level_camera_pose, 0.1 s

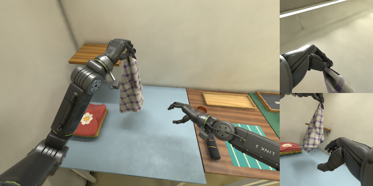R 151 487 330, -66 71 23, -27 -52 81, 50, tips 13 8 105, 18 70 106, 3 71 106, -10 71 102, -23 72 91. L -31 230 447, 53 42 73, -25 91 -34, 0, tips 11 -37 103, 18 -33 102, 5 -45 107, -8 -36 47, -18 -35 42. Base. Camera 706, 0 72 70, 100 0 0
R538622332434571523473448581050t500500500i500500500m500500500r500500500l500500500 L492557362553542573475591466000t500500500i500500500m500500500r500500500l500500500 B500500500

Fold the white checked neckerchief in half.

R538622336430569518476453585050 L492557362553542574475591466000t507465476i494513492m497524484r500501501l501501501
